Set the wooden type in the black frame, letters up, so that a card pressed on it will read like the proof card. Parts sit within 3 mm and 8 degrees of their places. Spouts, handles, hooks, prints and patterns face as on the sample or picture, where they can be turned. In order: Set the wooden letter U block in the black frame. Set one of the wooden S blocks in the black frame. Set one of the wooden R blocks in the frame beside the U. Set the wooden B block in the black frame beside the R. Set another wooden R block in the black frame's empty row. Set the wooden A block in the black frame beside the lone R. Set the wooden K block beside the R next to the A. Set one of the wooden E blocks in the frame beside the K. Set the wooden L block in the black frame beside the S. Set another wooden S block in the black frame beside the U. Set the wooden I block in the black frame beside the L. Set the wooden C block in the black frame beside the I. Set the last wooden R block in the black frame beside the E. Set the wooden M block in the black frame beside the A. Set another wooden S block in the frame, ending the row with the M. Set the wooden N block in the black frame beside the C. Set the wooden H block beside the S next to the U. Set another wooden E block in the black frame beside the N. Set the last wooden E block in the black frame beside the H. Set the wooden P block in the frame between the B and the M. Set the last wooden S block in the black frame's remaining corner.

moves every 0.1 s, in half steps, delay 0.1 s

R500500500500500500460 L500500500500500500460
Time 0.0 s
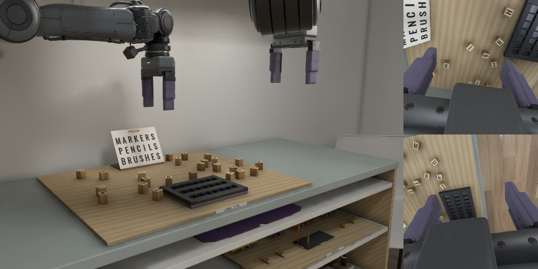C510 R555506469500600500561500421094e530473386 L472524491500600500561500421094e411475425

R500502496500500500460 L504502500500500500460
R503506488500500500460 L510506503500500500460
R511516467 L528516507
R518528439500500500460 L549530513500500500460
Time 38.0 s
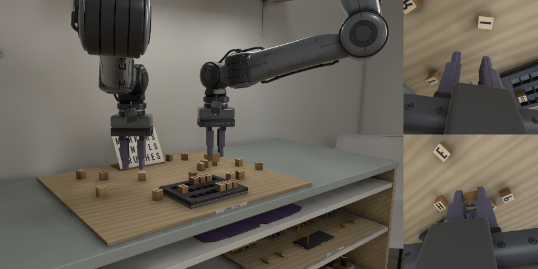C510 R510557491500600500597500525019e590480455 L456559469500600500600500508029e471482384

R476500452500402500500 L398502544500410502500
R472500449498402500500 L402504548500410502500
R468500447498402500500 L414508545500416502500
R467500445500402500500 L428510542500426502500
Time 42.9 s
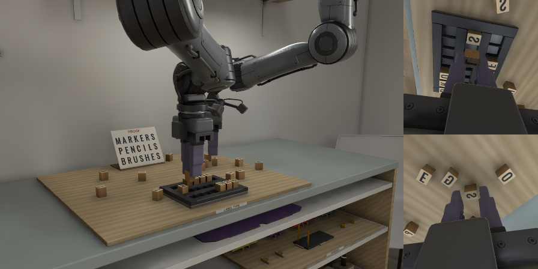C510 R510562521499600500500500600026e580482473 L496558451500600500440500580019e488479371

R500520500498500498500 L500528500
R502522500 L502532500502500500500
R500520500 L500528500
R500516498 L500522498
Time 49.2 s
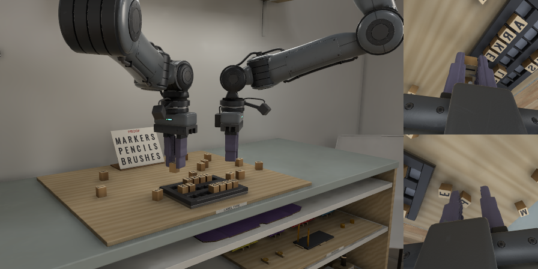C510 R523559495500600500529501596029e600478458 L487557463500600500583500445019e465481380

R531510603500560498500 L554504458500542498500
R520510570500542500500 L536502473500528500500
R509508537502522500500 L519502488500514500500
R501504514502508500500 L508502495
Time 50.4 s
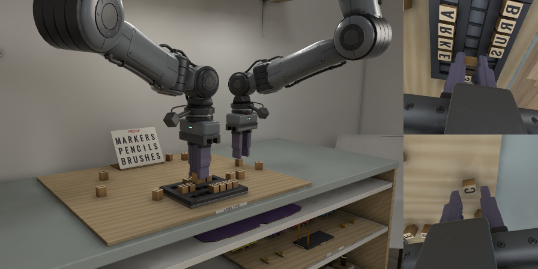C510 R531564518500600500569500572029e590480456 L500561454500600500561500420019e459480380

R500514498 L500522500
R500508500500500500484 L500512500500500500510
L500506500
L500502500
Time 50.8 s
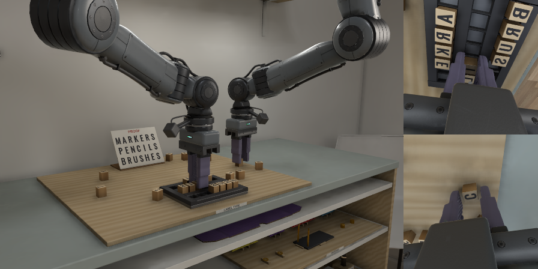C510 R531568518500600500569500572029e589481458 L499566454500600500561500421019e457480383

hold
hold
hold
R500498500 L500498500
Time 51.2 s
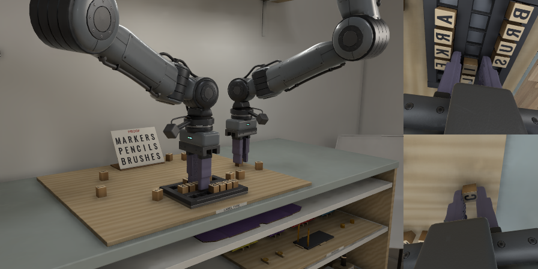C510 R531568518500600500569500572019e589481458 L499566454500600500561500421029e456480383

R500486500 L500490500
R500472500500500500490 L498482500
R497460492500494500500 L492474503500494500500
R490456477500486500500 L479470510500484500500
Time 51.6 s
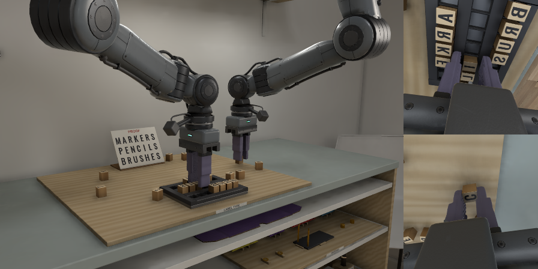C510 R531565518500600500569500572019e589481456 L499564454500600500561500421029e457480382

R476466448500468500500 L452476522500464500500
R462480423500448500500 L419488535500442500500
R456492404500434500500 L398496544500428500500
R451498393500428500500 L390498547500422500500
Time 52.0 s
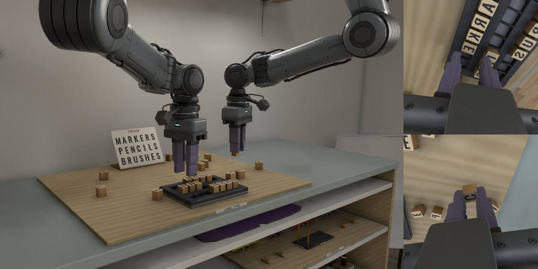C510 R526557507500600500550500587019e594479454 L489559459500600500580500440029e462481378

R449502389498428500500 L387500549500420502500
R449502389498428500500 L385500548500418502500
R449502389498426500500 L385502548502418502500
R451502391500426500500 L389506549502420502500
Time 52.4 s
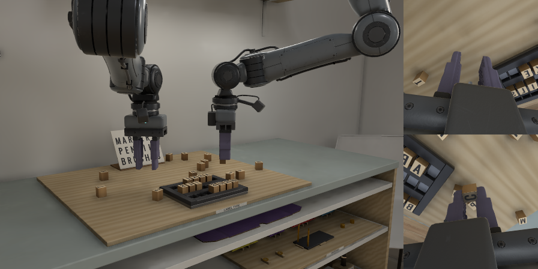C510 R515557483500600500497500600019e599478465 L464559469500600500600499497029e470482383

R452502398500432502500 L396508547500426502500
R459504412498440500500 L408510542500436500500
R471504439498460500500 L438510527500456500500
R483502468498480500500 L467506513500476502500
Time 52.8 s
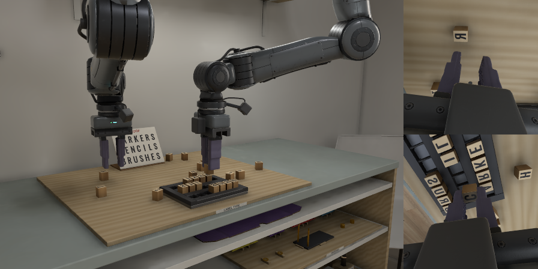C510 R506558461500600501447500585019e591480474 L441561479501600500586499551029e469482396

R495502488500490500500 L489504507
hold
hold
hold
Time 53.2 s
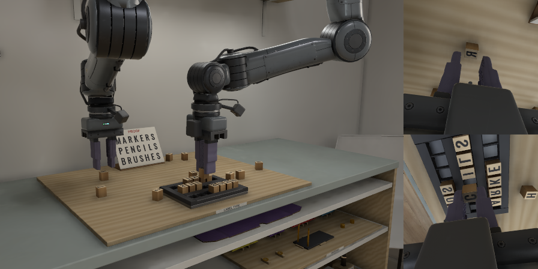C510 R504558457500600501439499579019e587481475 L437562481500600500580500560029e467482399

hold
hold
R500514500 L500508500
R498528500498500500500 L500518500
R498532500 L500522500
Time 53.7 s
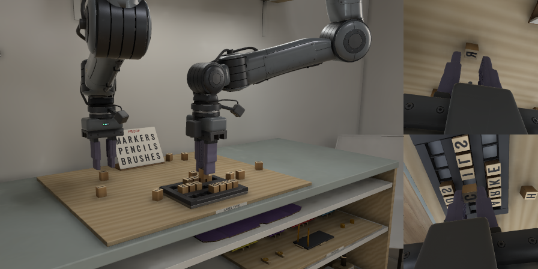C510 R503559457500600501439500579019e587481476 L437563481500600500580500560029e467482399

R498528500 L500522500
R500522500 L500516500
R500514500500502500510 L500510500502498500484
hold
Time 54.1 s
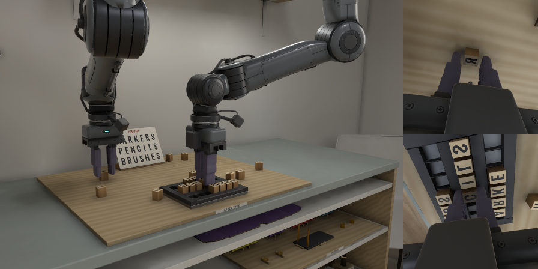C510 R503565457500600500439500579019e585481477 L437567481500600500580500560029e466482401

L500500500500500500500
hold
L500500500
hold
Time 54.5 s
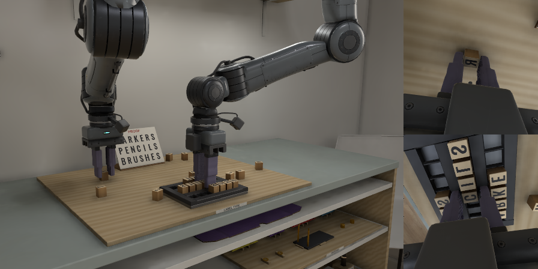C510 R503566457500600500440500580029e585481478 L437568481500600500580500560020e466482401

L500498500
R500492500 L500486500
R502482502 L502472500500500500490
R507474507500508500500 L508460495500506500500
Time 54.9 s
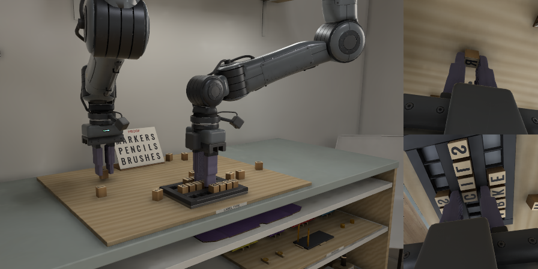C510 R503565457500600500440500580029e585481477 L437566481500600500580500560019e466482400

R515470515500520500500 L519456490498516500500
R533476541500550500500 L540466479498536500500
R553488567500578500500 L565482469500558500500
R567496580500596500500 L583494463500572500500
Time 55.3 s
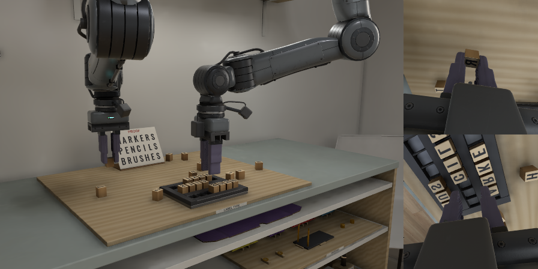C510 R508559464500600500464500593029e592480474 L443557478500600500591500543019e469483395

R571500586500606500500 L588498457500578498500
R570500592502610500500 L590500457500580498500
R570500592502610500500 L592502458500580500500
R570502594500610500500 L590502457500582500500
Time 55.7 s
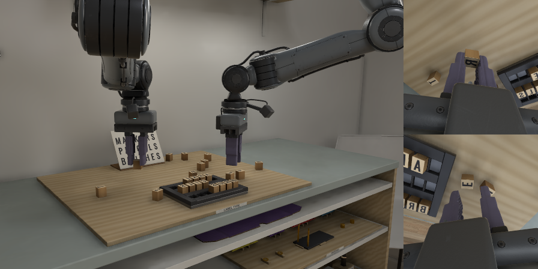C510 R524559483500600500543500590029e606476461 L463557468500600501599500484019e470482383

R570506592500608500500 L588502457498580498500
R565510586502602498500 L584504461498574500500
R558512575502590498500 L573504466500564500500
R538512551500562500500 L548504476500544498500
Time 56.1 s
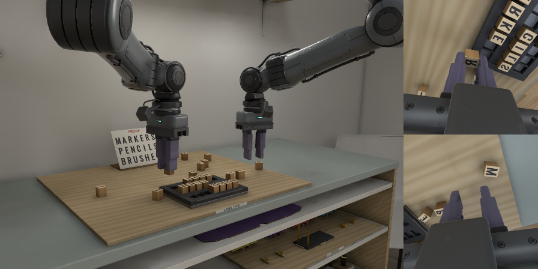C510 R540561502500600500594500533029e600475442 L483558459499600500573500431019e464481377

R518510526500532500500 L525502488500522498500
R503504512502512500500 L510502497500508500500
L502500500
hold
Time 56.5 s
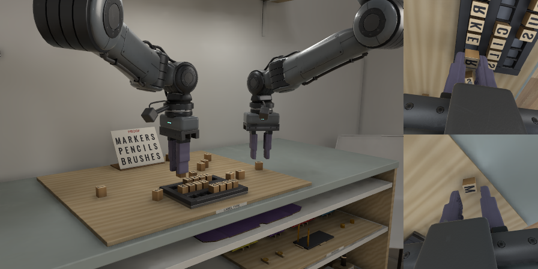C510 R544562508500600500599500510029e593476438 L488558457500600500561500420019e460480377

hold
hold
hold
R500510500 L500514500
R500520500 L500528502
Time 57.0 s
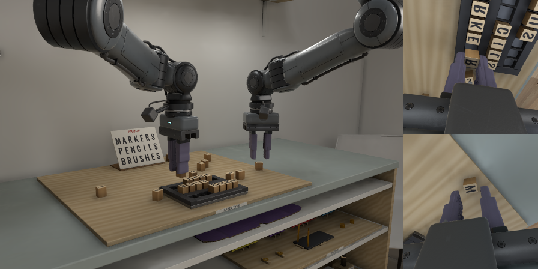C510 R544562508500600500599500511029e593476439 L488558457500600500561500421019e460480377

R500522500 L500532502
R500520500 L500530500
R500514500e503502510 L500522500
R500510500500500500484 L500512500500500500510
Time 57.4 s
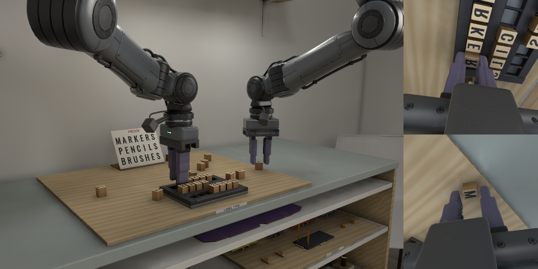C510 R544567508500600500599500511029e593476440 L488564457500600500561500421019e457480380

L502506500
L500502500
hold
hold
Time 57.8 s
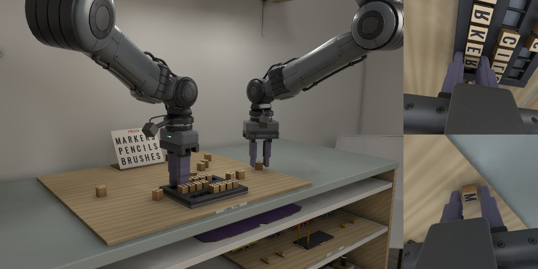C510 R544568508500600500599500511022e593476441 L488566457500600500561500421029e456480381

hold
R500498500 L500498500
R500486500 L500490500
R498472498500498500490 L500482500
R495460494500492500500 L500474498500492500500
